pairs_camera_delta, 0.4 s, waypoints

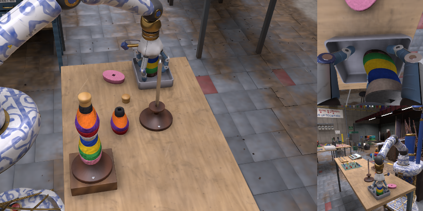R -36 -133 1316, -5 72 70, 34 -64 69, 84, tips 0 -47 147, 44 25 147, -45 26 147. Base. Camera 1610, 6 -74 -67

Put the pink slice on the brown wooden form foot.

position x=-3 y=-88 z=-81 rotation rx=-1.3 ry=+10.1 rz=+9.1 grip=-4 thumb thumb_x=+0 thumb_y=+0 thumb_z=+0 index index_x=-2 index_y=-1 index_z=+0 middle middle_x=+3 middle_y=-1 middle_z=+0 | base forward=+0 left=+0 turn_left=+0.0
